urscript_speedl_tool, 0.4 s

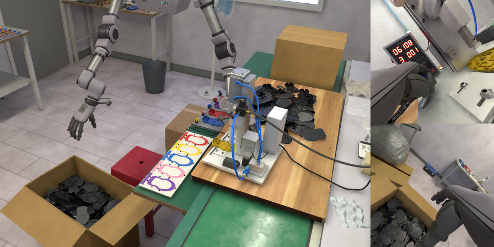R -462 912 1352, -9 99 5, -52 0 -86, 96, tips 15 -12 123, 26 105 124, 5 106 125, -16 106 122, -40 102 103. L 339 911 1293, 35 84 -42, -53 55 65, 0, tips 33 -78 94, 26 -110 121, 5 -40 64, -11 -38 58, -27 -36 55. Base. Camera 963, 1 53 85, 100 -2 0

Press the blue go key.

speedl(in_tool([0.000, 0.000, 0.000, 0.00, 0.00, 0.00]), a=5) # right
rq_move(0) # right
set_thumb([0.000, 0.000, 0.000]) # right
set_index([0.000, 0.000, 0.000]) # right
set_middle([0.000, 0.000, 0.000]) # right
set_ring([0.000, 0.000, 0.000]) # right
set_little([0.000, 0.000, 0.000]) # right
speedl(in_tool([0.005, 0.013, -0.009, -0.02, 0.01, 0.00]), a=5) # left
rq_move(255) # left
set_thumb([0.000, 0.000, 0.000]) # left
set_index([0.001, -0.002, -0.002]) # left
set_middle([0.000, 0.000, 0.000]) # left
set_ring([0.000, 0.000, 0.000]) # left
set_little([0.000, 0.000, 0.000]) # left
set_base([0.000, 0.000, 0.000])
